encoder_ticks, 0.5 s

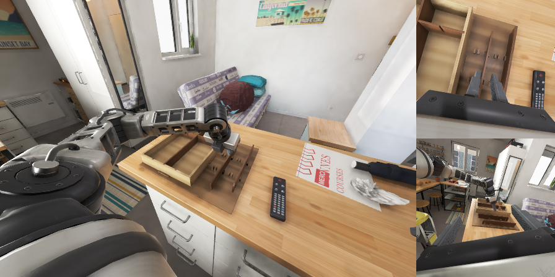R joints 34 26 -7 101 -64 87 -73, 417 -98 284, -12 99 -7, 90 14 42, 110. L joints 61 64 -62 118 -125 84 63, 474 295 118, 46 10 -88, 22 -98 1, 22. Torso joints 480. Base. Camera 106 59 472, 62 55 -56, 67 -75 0
2438,2340,1974,3202,1318,3038,1212,110,2738,2781,1345,3395,627,2998,2762,22,480,0,0,2048

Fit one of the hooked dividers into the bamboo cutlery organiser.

2438,2340,1974,3202,1318,3038,1212,110,2686,2740,1315,3296,565,2912,2735,22,480,0,0,2048
